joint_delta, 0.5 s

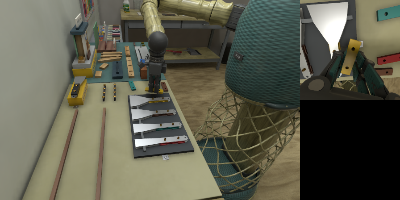R joints 98 41 73 126 87 77 -71, 567 -76 64, 1 -1 -100, -42 -91 0, 25. Torso joints 660. Base. Camera 778 635 523, -21 -78 -59, -97 23 4

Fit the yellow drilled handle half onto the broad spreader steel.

R496448502493502494341490 B500500500
